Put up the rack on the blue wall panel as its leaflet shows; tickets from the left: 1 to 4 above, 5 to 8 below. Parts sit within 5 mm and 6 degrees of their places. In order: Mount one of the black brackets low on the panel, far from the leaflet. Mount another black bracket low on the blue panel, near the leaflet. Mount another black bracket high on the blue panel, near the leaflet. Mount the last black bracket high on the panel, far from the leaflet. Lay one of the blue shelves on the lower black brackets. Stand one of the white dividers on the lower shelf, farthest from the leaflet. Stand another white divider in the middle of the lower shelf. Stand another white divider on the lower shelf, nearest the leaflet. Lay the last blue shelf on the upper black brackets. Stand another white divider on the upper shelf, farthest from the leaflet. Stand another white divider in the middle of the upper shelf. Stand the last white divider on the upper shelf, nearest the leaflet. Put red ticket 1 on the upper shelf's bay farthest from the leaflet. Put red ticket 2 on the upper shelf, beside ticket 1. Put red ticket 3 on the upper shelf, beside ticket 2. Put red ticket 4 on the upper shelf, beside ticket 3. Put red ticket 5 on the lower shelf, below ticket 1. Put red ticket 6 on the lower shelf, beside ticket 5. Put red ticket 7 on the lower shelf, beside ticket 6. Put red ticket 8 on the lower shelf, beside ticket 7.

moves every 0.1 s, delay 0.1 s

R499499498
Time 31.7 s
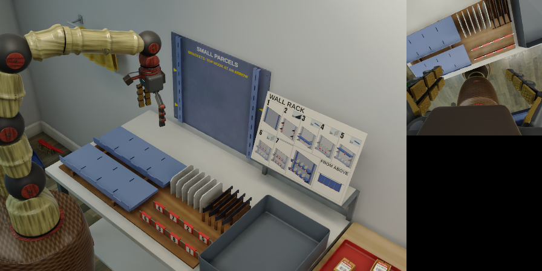C538 R457740588501600500550499413132e368654535

B500500494
B500499480
R500498498 B500499467
B500499464
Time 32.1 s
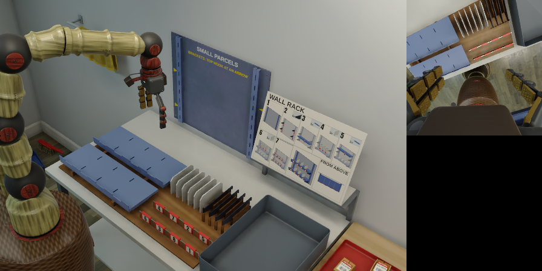C538 R459740584501600499546499411132e369654534

B500500475
hold
hold
hold
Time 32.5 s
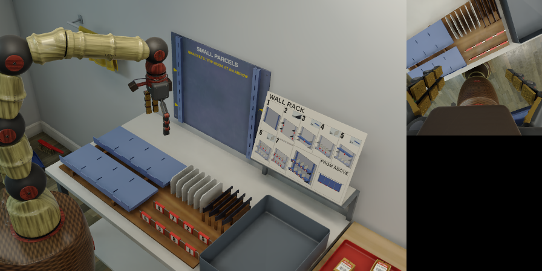C538 R463740577501600500541500409132e369654533

hold
hold
hold
R507506498501499499460
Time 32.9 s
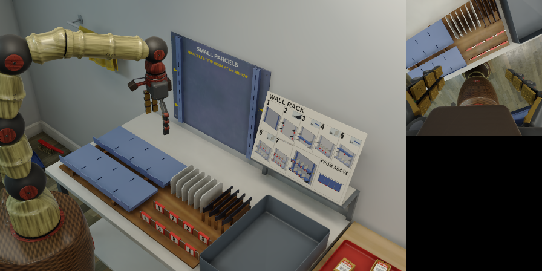C538 R463740577501600500541499409132e369654533

R515516498501498498460
R524526497502496498460
R530533497503495497500
R534536497503494496460
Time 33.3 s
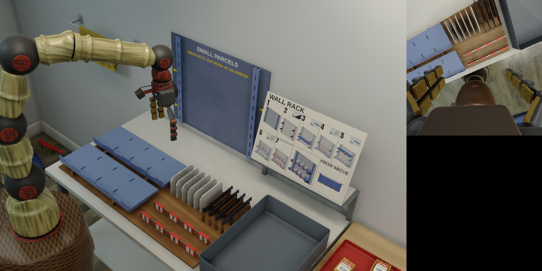C538 R470748577503600502545500411127e374655535

R534537496503494495460
R534537497503495495460
R534537497504495494460
R535537497504494494460
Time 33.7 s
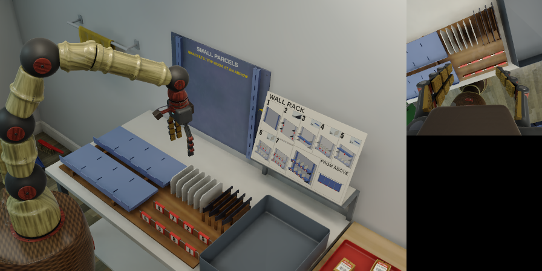C538 R485765577507600506552501414093e386659538

R535537497503494495460
R534537497503494495460
R535538497503494495460
R534537497503495495460
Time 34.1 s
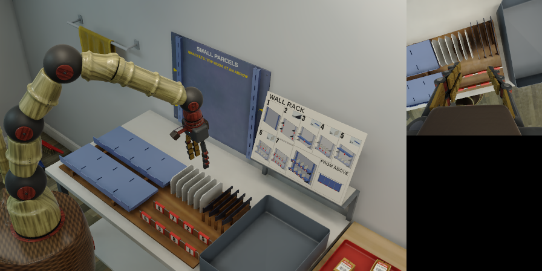C538 R500781576512599512559502420056e400665541

R534537497503495495462
R535537498504494495500
R535537498504494495500
R534537498503494494500
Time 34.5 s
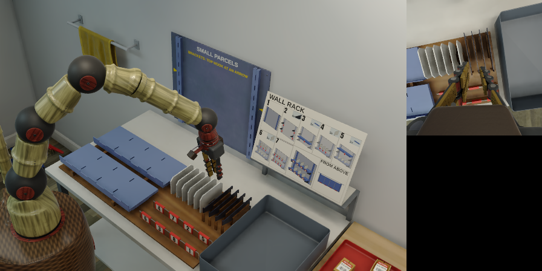C538 R516797576516597517566502425020e415674542

R534537497503495494500
R534537498503495495500
R533537498503495495500
R528537498503495495500
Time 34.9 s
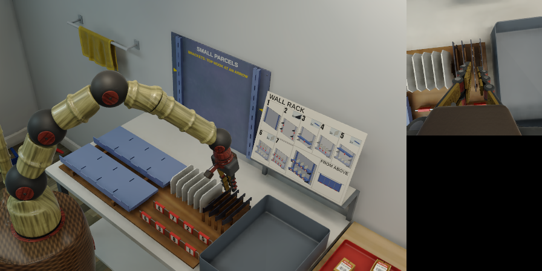C538 R530813575520595522572501430014e430686542

R519536499502496496500
R510529499
R503521499
R500510500
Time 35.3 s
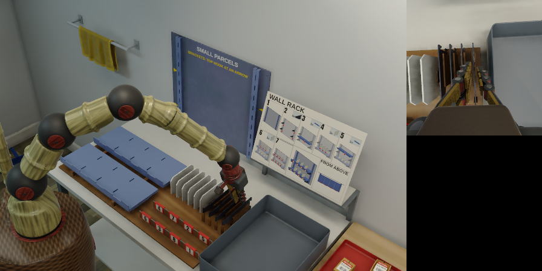C538 R538828575522594525575500434014e440697542

R499502500
R499498500
hold
hold
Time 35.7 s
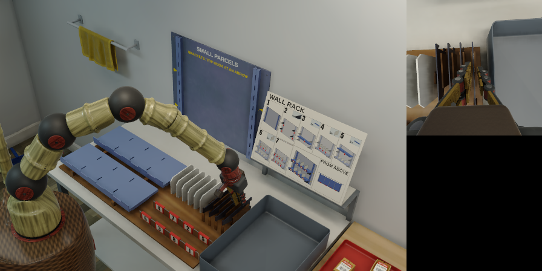C538 R538830575523594526575500433014e441699542

hold
hold
R498497500
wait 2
R499498499
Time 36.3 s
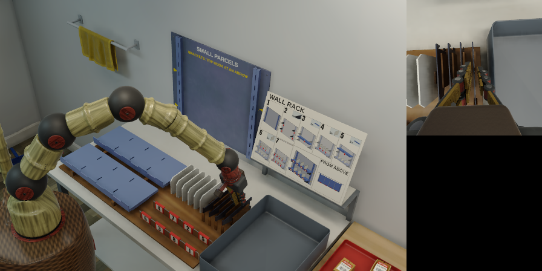C538 R538830575523594525575500433014e441699543

hold
R499502500
R499510501
R499515501
R499516501
